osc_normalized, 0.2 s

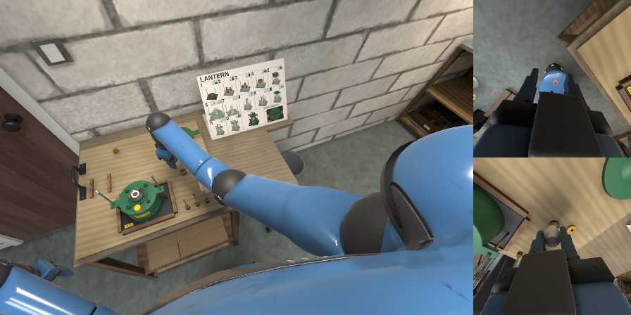R 614 40 104, 1 1 -100, 78 -63 0, 32. L 327 462 83, 6 6 -100, 60 -80 -2, 54. Base. Camera 96 -26 815, 52 -20 -83, -36 -93 0

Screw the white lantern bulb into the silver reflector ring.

[0.076, 0.217, 0.136, 0.017, -0.061, 0.443, 0.39, 0.000, 0.000, 0.000, 0.000, 0.000, 0.000, -0.14, 0.000, 0.000, 0.000]
